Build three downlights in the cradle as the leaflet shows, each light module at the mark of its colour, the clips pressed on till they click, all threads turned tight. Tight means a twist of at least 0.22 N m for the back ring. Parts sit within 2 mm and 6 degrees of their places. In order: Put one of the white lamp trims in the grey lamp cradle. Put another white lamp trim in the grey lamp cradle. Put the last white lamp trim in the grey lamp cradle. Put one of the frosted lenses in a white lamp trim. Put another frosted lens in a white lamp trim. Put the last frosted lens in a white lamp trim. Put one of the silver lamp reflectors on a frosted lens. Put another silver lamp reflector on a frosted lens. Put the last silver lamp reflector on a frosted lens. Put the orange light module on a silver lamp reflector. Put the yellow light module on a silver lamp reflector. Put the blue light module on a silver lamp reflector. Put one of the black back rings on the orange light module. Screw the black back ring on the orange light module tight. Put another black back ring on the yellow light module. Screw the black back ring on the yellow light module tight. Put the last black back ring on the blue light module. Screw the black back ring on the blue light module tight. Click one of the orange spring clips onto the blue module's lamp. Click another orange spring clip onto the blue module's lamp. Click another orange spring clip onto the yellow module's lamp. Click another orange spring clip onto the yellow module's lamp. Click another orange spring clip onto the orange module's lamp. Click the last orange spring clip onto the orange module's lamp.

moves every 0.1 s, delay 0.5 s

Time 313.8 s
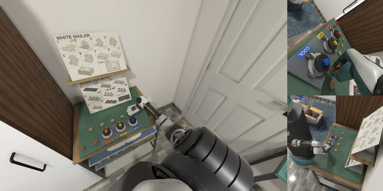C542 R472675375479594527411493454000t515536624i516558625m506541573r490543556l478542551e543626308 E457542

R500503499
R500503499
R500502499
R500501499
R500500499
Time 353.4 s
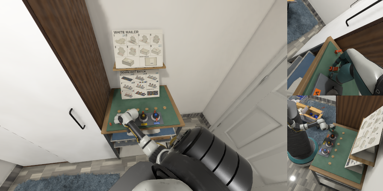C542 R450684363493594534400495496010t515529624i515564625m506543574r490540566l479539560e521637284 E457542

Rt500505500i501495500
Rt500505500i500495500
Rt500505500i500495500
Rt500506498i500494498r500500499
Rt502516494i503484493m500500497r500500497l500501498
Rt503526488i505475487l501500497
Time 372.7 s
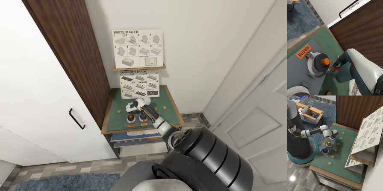C542 R471675384490594533401494488000t516536624i516557625m506541572r489543556l478541551e539628305 E457542

R500504499
R500504499
R500503499
R499501498
R499501498
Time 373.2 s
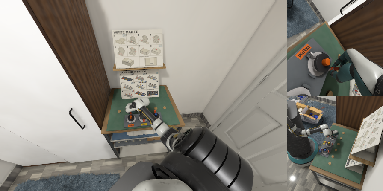C542 R470677384494594534400497491000t516536624i516557625m506541572r489543556l478541551e536629304 E457542

hold
hold
R500499499
hold
hold
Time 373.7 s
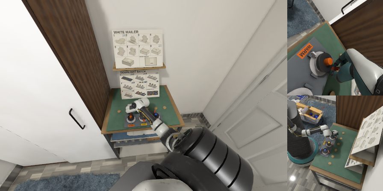C542 R470679384494594534400497491000t515536624i516557625m506541572r489543556l478541551e536630303 E457542

Rm500498503
hold
Rm500498503
Rm500498503
Rm500498503
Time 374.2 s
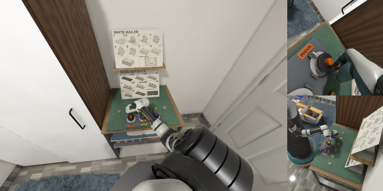C542 R470679384494594534400497491000t515536624i516557625m506541572r489543556l478541551e536630304 E457542

Rm500498503
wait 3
Rm500499503
hold
Rm500499503
Rm500499503
Rm500499503
Rm499499503
hold
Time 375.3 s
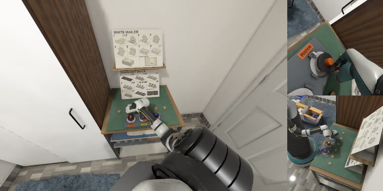C542 R470679384494594534400497491000t515536624i516557625m506536582r489543556l478541551e536630304 E457542

hold
Ri503483493m500500504
Ri503484494m501501505
Rm501501505
Rm500502506
hold
R500502499499499500500i502485495m499502506
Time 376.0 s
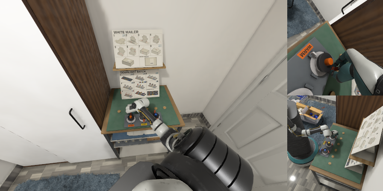C542 R470679384494594534400497491000t515536624i516557625m505534584r489543556l478541551e536630304 E457542

R501504498498498499500
R501507497498497499500
R502510496497498499500m500500504
R502512496m500499503
R502514495496500498500
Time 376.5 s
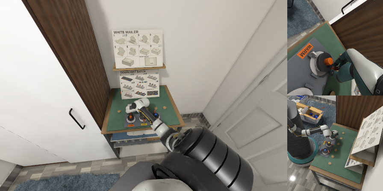C542 R470679384494594534400497491000t516536623i516558626m506534586r489543556l478541551e536629304 E457542

R503515495m501500504
R504516494496500498500m501501505
R504517494m500502506
Rm500503507
R503514495498500499500
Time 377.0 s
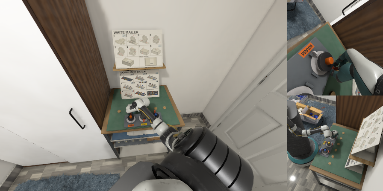C542 R471679385493594532401497488000t516537623i516559626m506533585r489543556l478541551e535629306 E457542

R502510496499500499500
R500506497501500500500
R499502498501500500500
R499500498501500500500
Rm499500504
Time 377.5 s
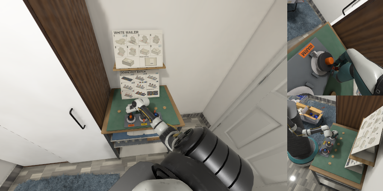C542 R471679385494595531401497488000t516537623i516559626m506534585r489543556l478541551e535629307 E457542

Rm498499503
hold
Rm499500504
Rt502518493i502488496m500500502
Rt500506498i500496499m500500501
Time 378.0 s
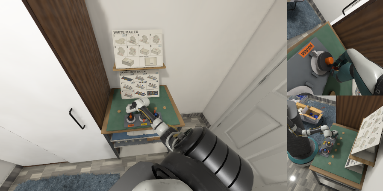C542 R471679384493594533401497488000t516537623i516559626m506534586r489543556l478541551e536629304 E457542

Rt500499500i500501500m500501500
Rt500497500i499503500
Rt500496500i499505500
Rt500490500i499510499m501504495r500498504l500500503
R499500499t499492501i499507499m501506492r500499504l500499503
Rt499496500i499503499m501508490r500498507l501498506
R499497499t500500501m501505496r500499504l501499503
R500490499i500499500m500504498r500501503l500500503
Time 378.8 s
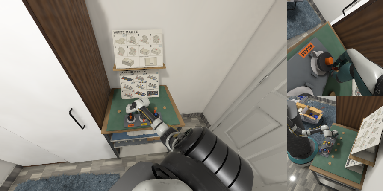C542 R471679384494594533401497488000t516534624i516561626m505534585r489543556l478541551e536629305 E457542

R500482499m500502500r500500502l500500502
R500473501498503500500r500500502
R499469502495506499500
R500473508491509499500t500499500r500500501l501500501
R500484512489512499500r500499501
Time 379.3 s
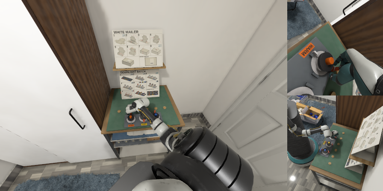C542 R471679384494594532401497488014t515526624i515568625m507542575r490541563l478540557e536629304 E457542

R501492516487513499500
R501496516487514499500r500499501
R502497516488513500500
R502498515489512501500
R502497513491510501500
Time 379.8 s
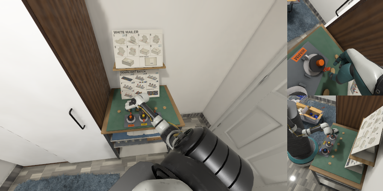C542 R471667387498597523400498500014t515526625i515568625m506544574r490541565l479540559e535626309 E457542

R501498509494507501500l500499500
R500498504497503500500
hold
hold
hold
